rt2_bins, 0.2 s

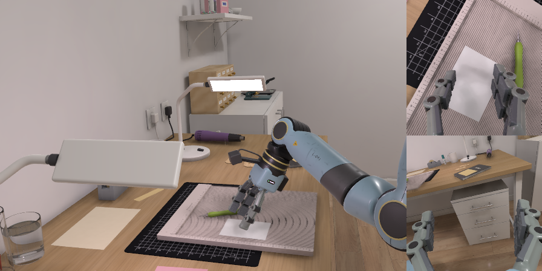R 397 -490 852, 72 68 -12, 66 -73 -18, 104. L 416 394 792, 27 43 -86, 93 -35 12, 54. Camera -303 856 1214, 86 -45 -25, -48 -88 -6

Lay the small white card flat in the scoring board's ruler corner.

0 128 128 128 128 128 128 0 128 127 119 130 127 128 132
